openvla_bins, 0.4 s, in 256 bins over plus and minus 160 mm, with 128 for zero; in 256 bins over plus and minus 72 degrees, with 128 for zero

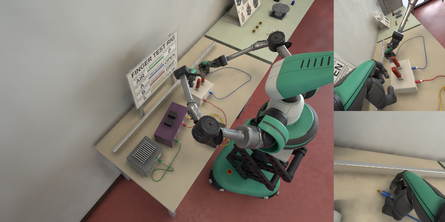R 267 -290 1555, -27 64 72, -46 -74 49, 12, tips 17 28 106, 18 66 108, 6 44 74, -10 40 66, -21 39 59. L 160 -170 1220, 21 55 81, -32 82 -47, 12, tips 17 -28 106, 17 -66 108, 7 -44 74, -10 -40 66, -21 -39 60. Base. Camera 1185, -5 -53 -85

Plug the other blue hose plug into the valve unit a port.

128 130 130 128 128 128 31 128 128 128 128 128 128 128 128 128 128 128 128 128 128 128 128 128 128 128 128 128 31 128 128 128 128 128 128 128 128 128 128 128 128 128 128 128 128 128 128
